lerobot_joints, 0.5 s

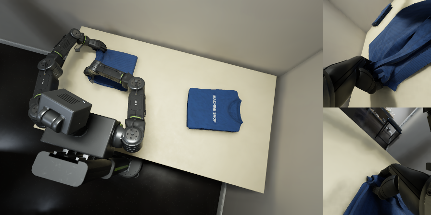R joints 69 -9 -94 69 73 -48 -5, 425 237 16, 0 -4 -100, 12 99 -4, 6, tips 13 34 102, 17 53 105, 3 52 104, -11 50 103, -24 50 92. L joints 68 33 -77 36 126 -68 -96, 631 248 16, 12 -13 -98, -15 98 -15, 21, tips 14 -30 101, 17 -62 104, 3 -66 104, -10 -68 102, -23 -69 92. Torso joints 694. Base. Camera 28 -332 1156, 26 4 -96, 26 -97 3
{"right_j1.pos": 68.9, "right_j2.pos": -9.3, "right_j3.pos": -93.5, "right_j4.pos": 68.7, "right_j5.pos": 72.8, "right_j6.pos": -48.1, "right_j7.pos": -4.5, "right_grip.pos": 7, "right_thumb_x.pos": 12.7, "right_thumb_y.pos": 34.2, "right_thumb_z.pos": 102.0, "right_index_x.pos": 17.3, "right_index_y.pos": 53.0, "right_index_z.pos": 104.8, "right_middle_x.pos": 3.0, "right_middle_y.pos": 52.1, "right_middle_z.pos": 104.4, "right_ring_x.pos": -11.0, "right_ring_y.pos": 50.2, "right_ring_z.pos": 102.7, "right_little_x.pos": -23.5, "right_little_y.pos": 49.7, "right_little_z.pos": 92.0, "left_j1.pos": 67.8, "left_j2.pos": 32.7, "left_j3.pos": -76.8, "left_j4.pos": 36.0, "left_j5.pos": 126.0, "left_j6.pos": -67.5, "left_j7.pos": -96.2, "left_grip.pos": 27, "left_thumb_x.pos": 13.8, "left_thumb_y.pos": -30.1, "left_thumb_z.pos": 101.3, "left_index_x.pos": 17.1, "left_index_y.pos": -62.3, "left_index_z.pos": 104.4, "left_middle_x.pos": 3.3, "left_middle_y.pos": -66.0, "left_middle_z.pos": 104.3, "left_ring_x.pos": -10.3, "left_ring_y.pos": -67.9, "left_ring_z.pos": 102.1, "left_little_x.pos": -23.3, "left_little_y.pos": -68.9, "left_little_z.pos": 91.8, "t1.pos": 693.6, "forward.pos": 0.0, "left.pos": 0.0, "turn_left.pos": 0.0}

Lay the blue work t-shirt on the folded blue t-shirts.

{"right_j1.pos": 68.6, "right_j2.pos": -9.3, "right_j3.pos": -93.7, "right_j4.pos": 68.3, "right_j5.pos": 72.8, "right_j6.pos": -48.0, "right_j7.pos": -4.8, "right_grip.pos": 0, "right_thumb_x.pos": 16.8, "right_thumb_y.pos": 58.0, "right_thumb_z.pos": 89.1, "right_index_x.pos": 16.8, "right_index_y.pos": 36.9, "right_index_z.pos": 98.7, "right_middle_x.pos": 3.3, "right_middle_y.pos": 44.9, "right_middle_z.pos": 101.5, "right_ring_x.pos": -10.7, "right_ring_y.pos": 47.5, "right_ring_z.pos": 101.8, "right_little_x.pos": -23.4, "right_little_y.pos": 49.5, "right_little_z.pos": 92.0, "left_j1.pos": 67.1, "left_j2.pos": 30.9, "left_j3.pos": -75.2, "left_j4.pos": 32.6, "left_j5.pos": 127.5, "left_j6.pos": -68.8, "left_j7.pos": -98.3, "left_grip.pos": 41, "left_thumb_x.pos": 12.7, "left_thumb_y.pos": -15.7, "left_thumb_z.pos": 104.3, "left_index_x.pos": 18.0, "left_index_y.pos": -62.3, "left_index_z.pos": 105.0, "left_middle_x.pos": 3.3, "left_middle_y.pos": -62.3, "left_middle_z.pos": 104.8, "left_ring_x.pos": -10.4, "left_ring_y.pos": -62.7, "left_ring_z.pos": 102.2, "left_little_x.pos": -23.3, "left_little_y.pos": -64.1, "left_little_z.pos": 92.0, "t1.pos": 693.3, "forward.pos": 0.0, "left.pos": 0.0, "turn_left.pos": 0.0}
